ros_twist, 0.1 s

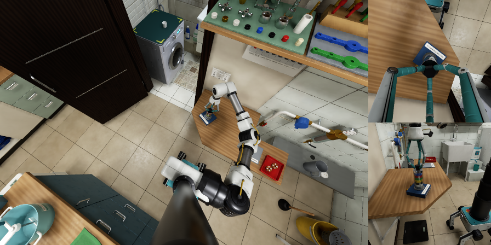R 586 63 963, 0 0 -100, 33 94 0, 25, tips 0 -18 198, 17 9 198, -17 10 198. Base. Camera 29 22 1964, 31 18 -93, 48 -88 0

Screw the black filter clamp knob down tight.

twist: {linear: {x: 0.000, y: 0.000, z: 0.000}, angular: {x: 0.00, y: 0.00, z: 0.00}}
gripper: {position: 0.025}
thumb: {thumb_x: 0.000, thumb_y: 0.000, thumb_z: 0.000}
index: {index_x: 0.000, index_y: 0.000, index_z: 0.000}
middle: {middle_x: 0.000, middle_y: 0.000, middle_z: 0.000}
cmd_vel: {linear: {x: 0.000, y: 0.000}, angular: {z: 0.00}}
